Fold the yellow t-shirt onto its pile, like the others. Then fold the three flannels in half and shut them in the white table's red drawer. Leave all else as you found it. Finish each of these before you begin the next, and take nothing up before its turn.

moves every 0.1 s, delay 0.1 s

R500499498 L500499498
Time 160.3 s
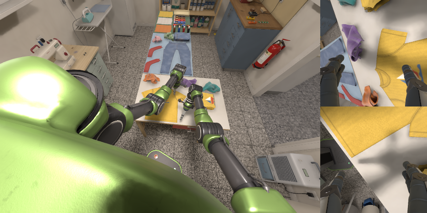C561 R552707350500600500551500586126t500425646i512574647m488574647e557627282 L540695409524588541455548424126t500575645i512426647m488426647e490632324 E531561

R500496498e501494503 L500496499
R500489498e501487503 L500489499e501488502
R500480498e501480502 L500479499e501479502
R500472498e501474502 L500472498e501474502
R500469498e501471502 L500469498e501471502
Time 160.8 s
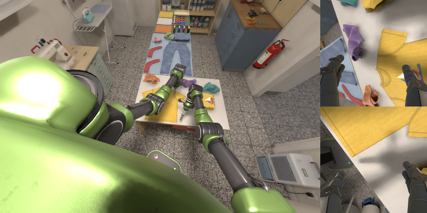C561 R552707350500600500551500586126t500425646i512574647m488574647e556627282 L540695409525588541455548424126t500575645i512426647m488426647e490632324 E531561

R500471498e501470503 L500471498e502470502
R500478498e501471504 L500478498e502473503
hold
hold
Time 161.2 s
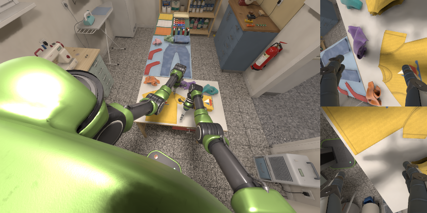C561 R552706350500600500551500586126t500425646i512574647m488574647e557628282 L540694409525588541455548424126t500575645i512426647m488426647e490632325 E531561

hold
hold
hold
hold
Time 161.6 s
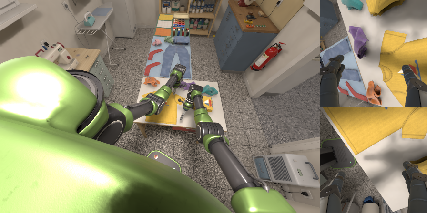C561 R552707350500600500551500586126t500425646i512574647m488574647e556627282 L540695409524588541455548424126t500575645i512426647m488426647e490632324 E531561

R506500498501503499500t500503500i500497500m500497500 L500499498t500497500i500504500m500504500
R512501498501506498500t500511500i500489500m500489500 Lt500488500i500512500m500512500
R517502498502509498500t500512500i500488500m500488500 Lt500488500i500512500m500512500
R520502498502511498500t500511499i500489499m500489499 Lt500489500i500511500m500511500
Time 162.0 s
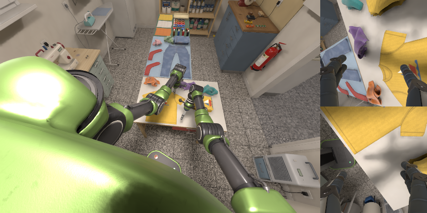C561 R554707350501600500554499584118t500432646i512567647m488567647e557628281 L540695409524588541455548424117t500568646i512434647m488434647e490632324 E531561

R522502497502512497500t500510499i500490499m500490499 Lt500489500i500511500m500511500
R524502497502513497500t500511500i500489500m500489500 Lt500489500i500511500m500511500
R525502496503514496500t500512500i500488500m500488500 L504500494500499499500t500489500i500511500m500511500
R526502496503515496500t500513500i500487500m500487500 L508501489500498499500t500489500i500511500m500511500
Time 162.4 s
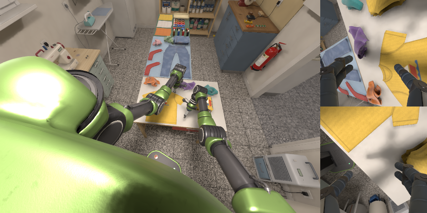C561 R561708350504600502565496576092t500445645i512554647m488554647e560630279 L540695409524588541455548424091t500555646i512447647m488447647e490632324 E531561

R528503495503516496500t500512500i500488500m500488500 L511503485500497498500t500489500i500511500m500511500
R529503494502517497500t500512500i500488500m500488500 L513504482500496498500t500489500i500511500m500511500
R531502493502518497500t500512500i500488500m500488500 L514504480500495498500t500489500i500512500m500512500
R531503492502519497500t500512500i500488500m500488500 L516504479500495498500t500489500i500512500m500512500
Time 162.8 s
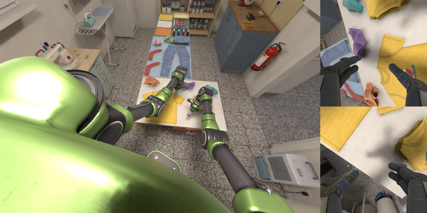C561 R570710349509600504577491563063t500459646i512540647m488540647e563633275 L544696405525587542459549423066t500542646i512459647m488459647e491634322 E531561

R533502491503520497500t500503500i500498500m500498500 L516505477499495498500t500489500i500511500m500511500
R533502490503520497500t500512498i500491499m500491499 L516505475499495497500t500492498i500506499m500506499
R533502488502521497500t500502500i500499500m500499500 L517505473499495497500t500497500i500503500m500503500
R533502487502522497500t500511497i500491498m500491498 L517506472499494497500t500494499i500505499m500505499
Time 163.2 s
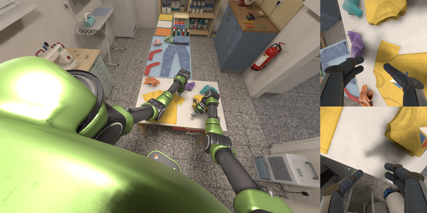C561 R581711347513599504588487545044t500470645i512531646m488531646e567636270 L549698398524587543465549420043t500530645i512470647m488470647e491636318 E531561

R533502485502523497500t500499501i500498501m500498501 L517506470499494497500t500486497i500511498m500511498
R533502484502523497500t500506499i500495499m500495499 L516506468498493497500t500497500i500503500m500503500
R532502483502523498500t500497502i500501501m500501501 L516507466497493497500t500503501i500498501m500498501
R532501483502524498500 L516507465497493497500i500495501m500495501
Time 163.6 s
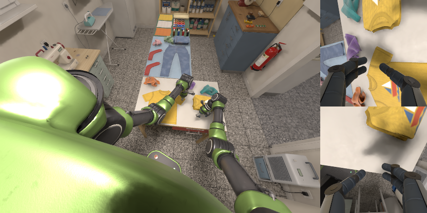C561 R591711343517599502596483521035t500474645i512526646m488526646e570640265 L554700389524587543472549417029t500523644i512477646m488477646e491640312 E531561

R531501481502524499500t500496501 L515508463497493497500
R530501480502524499500 L514507461497493497500
R529501479502524499500 L513508459496492497500
R528501479502525499500 L512507458496492497500
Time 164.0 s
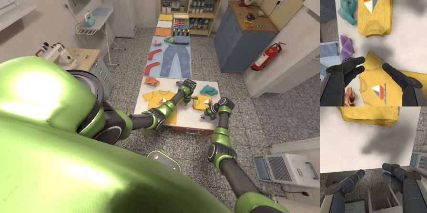C561 R601712337518598499598482495039t500471646i512527647m488527647e573643259 L559703377523588542480547414039t500529646i512472647m488472647e491643306 E531561

R527501478502525500500 L511508457496492498500
R525501478502524501500 L510508456495492498500
R524501478502524501500 L509507455495492498500
R523500478502524501500 L507508454494492498500
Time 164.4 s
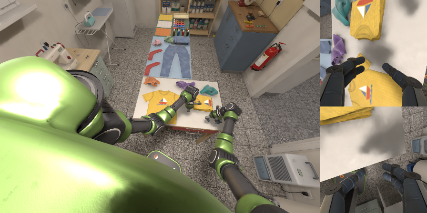C561 R610713330517599497593483468040t500471646i512527647m488527647e574646252 L563705364522589540489543410039t500529646i512472647m488472647e489646300 E531561

R521500477502524501500 L506507453494492498500
R520499478503523502500 L504508453493492499500
R518500478503522502500 L502507452493492499500
R517499478502522502500 L500507452493492499500
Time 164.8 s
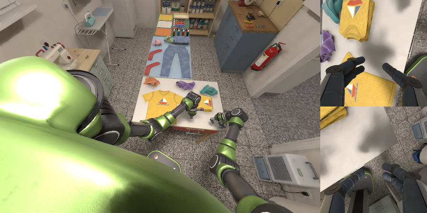C561 R617713324514599495582486445040t500471646i512527647m488527647e575648246 L565708349520591536498537407039t500529646i512472647m488472647e486649293 E531561

R515499479502521502500 L499507452493493500500
R514499480502521503500 L498507452493493500500
R513499481503520503500 L496506453492493501500
R512499481503519503500 L495506453492493501500
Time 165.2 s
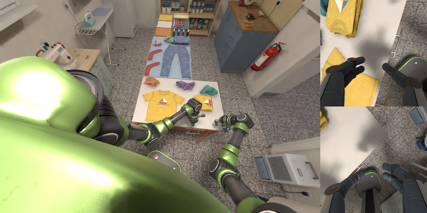C561 R622713317509599495567490427040t500471646i512527647m488527647e574650241 L565711334517594530506530405039t500529646i512472647m488472647e483652287 E531561

R511498482503518503500 L494505454492493501500
R509498483503517503500 L492505454492493501500
R508498485503516503500 L491504455492493501500
R507498485502515502500 L490504456492494502500
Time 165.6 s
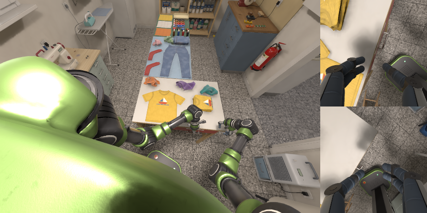C561 R626713312505600496552494415040t500471646i512527647m488527647e573652236 L563712319513596523514522403039t500529646i512472647m488472647e478654282 E531561

R506498486502514502500 L489503458493494502500
R506497487502513502500 L489503460493494503500
R506497489503512502500 L488503461493494503500
R504498490502510502500 L487502463493495503500
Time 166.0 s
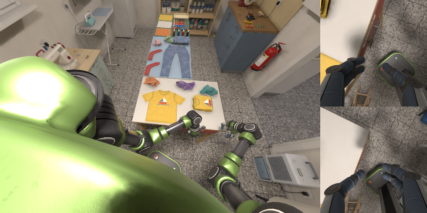C561 R628712308502600498538498407040t500471646i512527647m488527647e572653233 L560714306509598517520515403039t500529646i512472647m488472647e474655278 E531561

R503498493502507502500 L487502464493496503500
R501498496501504501500 L487501466493496503500
L487501468493496503500
L487500471494496503500
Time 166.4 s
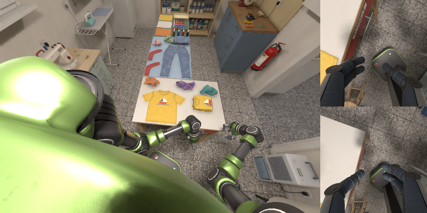C561 R630712306500600500531500405040t500471646i512527647m488527647e571654231 L557714295505599510524508403039t500529646i512472647m488472647e469656275 E531561

L488500473494496502500
L488500474495497503500
L488500476495497503500
L489499479496497502500
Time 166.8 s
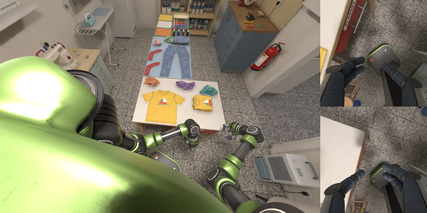C561 R630712306500600500530500405040t500471646i512527647m488527647e571654231 L553715286502600504528503404039t500529646i512472647m488472647e465657273 E531561

L492499485497498502500
hold
hold
hold
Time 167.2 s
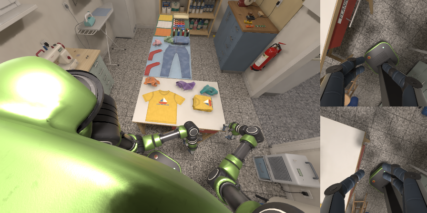C561 R630712306500600500530500405040t500471646i512527647m488527647e571654231 L551715281500600501530501405039t500529646i512472647m488472647e463657272 E531561

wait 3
R498499499 L498499499
R498498498
hold
R498499499
hold
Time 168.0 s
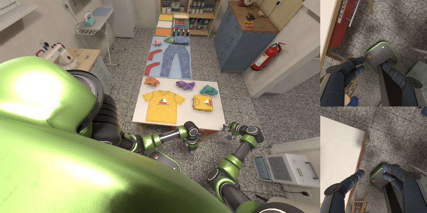C561 R630712306500600500530500405040t500471646i512527647m488527647e571654231 L551714281500600500530500405039t500529646i512472647m488472647e463657272 E531561

hold
B501500502
B502499508
B505498516
B507497525
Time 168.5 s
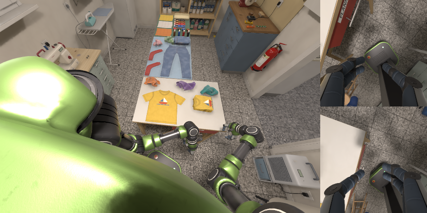C561 R629712306500600500530500405040t500471646i512527647m488527647e571654231 L551714281500600500530501405039t500529646i512472647m488472647e463657272 E531561

B510497533
B512496541
R499499500 B515495548
B517495555
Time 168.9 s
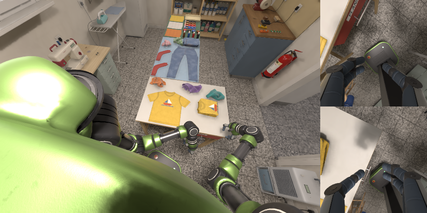C561 R629712306500600500530500405040t500471646i512527647m488527647e571654231 L551714281499600500530501405039t500529646i512472647m488472647e463657273 E531561

B518494561
B520494567
B521494571
B523493575
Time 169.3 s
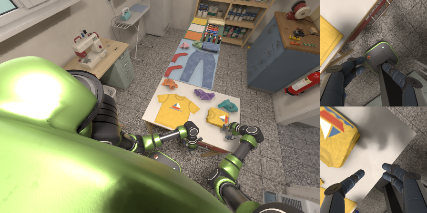C561 R629712306500600500530500405040t500471646i512527647m488527647e571654231 L551714281499600500530500405039t500529646i512472647m488472647e463657272 E531561

B524493578
B524493581
B524493582
B525493582
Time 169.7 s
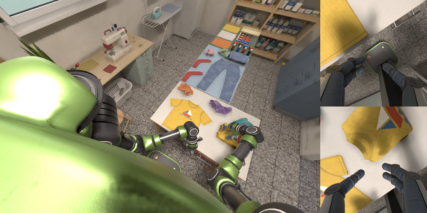C561 R629712306500600500530500405040t500471646i512527647m488527647e570654231 L550714281499600500530500405039t500529646i512472647m488472647e463657272 E531561

B525493581
B524493580
B523493577
B522493574
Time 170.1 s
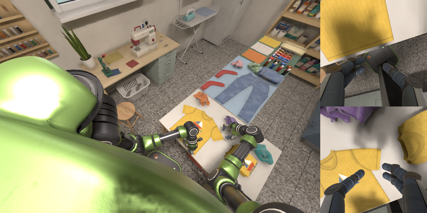C561 R629712306500600500530500405040t500471646i512527647m488527647e570654231 L550714281499600500530500405039t500529646i512472647m488472647e463657272 E531561

B521493570
B519494565
B518495559
B516495553
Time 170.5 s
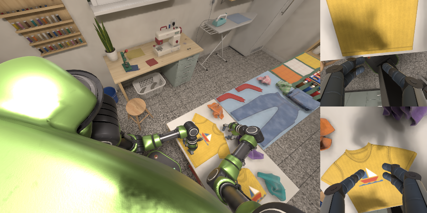C561 R629712306500600500530500405040t500471646i512527647m488527647e570654230 L550714281499600500530500405039t500529646i512472647m488472647e462657272 E531561

B514495546
B511496539
B509497531
B506498522
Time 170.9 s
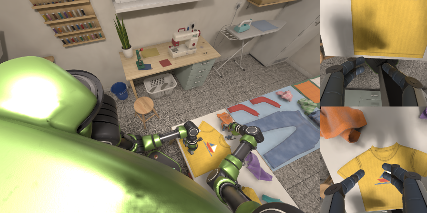C561 R629712305500600500530500405040t500471646i512527647m488527647e570654230 L550714281499600500530500405039t500529646i512472647m488472647e463657272 E531561

B504499514
hold
hold
hold
